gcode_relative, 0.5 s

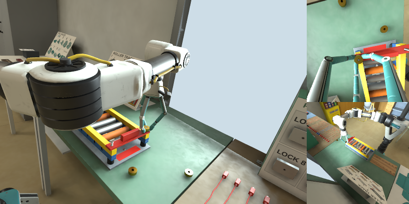R 586 -367 91, 0 0 -100, -84 54 0, 22, tips 0 -16 198, 17 10 199, -16 3 198. Base. Camera 195 -814 453, 62 68 -38, 77 -61 16

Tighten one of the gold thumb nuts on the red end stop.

G91 G1 X-0.2 Y0.1 Z7.5 A-0.2 B0.2 C14.1 S28.8
M100 (thumb) 0.0 -14.0 3.7
M100 (index) 18.5 9.8 5.9
M100 (middle) -17.2 5.4 4.9
